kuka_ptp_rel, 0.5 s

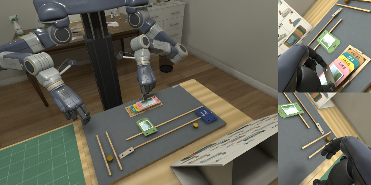R joints 77 81 -89 116 73 -59 16, 445 -236 123, 0 1 -100, 90 43 0, 54, tips 15 12 124, 24 81 125, 6 82 125, -10 40 66, -21 39 59. L joints 39 49 -84 124 26 -93 51, 406 61 85, 0 0 -100, -96 27 0, 25, tips 15 -20 124, 15 -75 125, 6 -45 63, -11 -42 56, -22 -42 51. Torso joints 530. Base. Camera 955 -198 571, -73 31 -61, 44 90 -6

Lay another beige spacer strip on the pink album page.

R: PTP_REL {A1 0.02, A2 -0.13, A3 -0.16, A4 -0.06, A5 -0.14, A6 0.10, A7 -0.05}
R: GRIP(54.4)
L: PTP_REL {A1 9.63, A2 -2.79, A3 -2.57, A4 1.14, A5 -5.14, A6 -2.43, A7 4.02}
L: GRIP(9.6)
SET_torso({t1 0.9})
